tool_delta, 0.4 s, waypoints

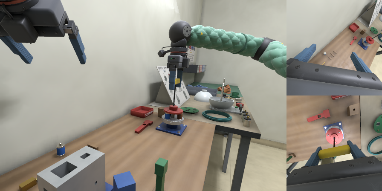R 139 90 624, -1 100 0, 50 1 86, 79. L -199 -4 346, -2 68 74, 100 -3 6, 110. Camera 283, 1 22 98, 100 -4 0

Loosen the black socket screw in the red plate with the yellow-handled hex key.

R500500502499500444490 L500500500500500500500
